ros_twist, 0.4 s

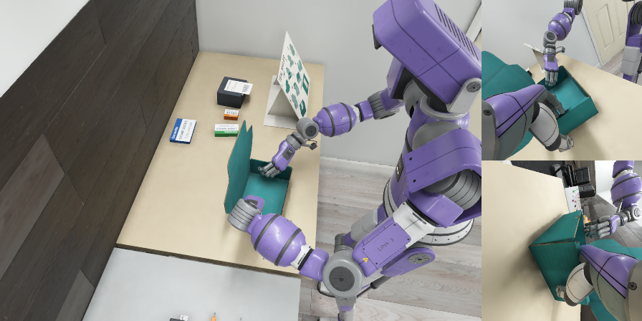R 426 -162 32, 68 -5 -74, 10 99 3, 5, tips 13 39 121, 21 59 122, 4 60 122, -12 60 121. L 434 103 91, 1 -3 -100, 10 99 -3, 47, tips 15 -16 125, 21 -78 125, 4 -78 125, -13 -78 122. Base. Camera 389 756 1147, 9 -64 -76, -99 -16 1

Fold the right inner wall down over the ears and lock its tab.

right_twist: {linear: {x: 0.001, y: -0.002, z: -0.018}, angular: {x: -0.07, y: 0.00, z: 0.00}}
right_gripper: {position: 0.000}
right_thumb: {thumb_x: -0.002, thumb_y: 0.012, thumb_z: -0.005}
right_index: {index_x: 0.001, index_y: -0.006, index_z: 0.001}
right_middle: {middle_x: -0.001, middle_y: 0.000, middle_z: 0.005}
right_ring: {ring_x: -0.001, ring_y: 0.000, ring_z: 0.002}
left_twist: {linear: {x: 0.000, y: 0.000, z: 0.000}, angular: {x: 0.00, y: 0.00, z: 0.00}}
left_gripper: {position: 0.051}
left_thumb: {thumb_x: 0.000, thumb_y: 0.000, thumb_z: 0.000}
left_index: {index_x: 0.000, index_y: 0.000, index_z: 0.000}
left_middle: {middle_x: 0.000, middle_y: 0.000, middle_z: 0.000}
left_ring: {ring_x: 0.000, ring_y: 0.000, ring_z: 0.000}
cmd_vel: {linear: {x: 0.000, y: 0.000}, angular: {z: 0.000}}
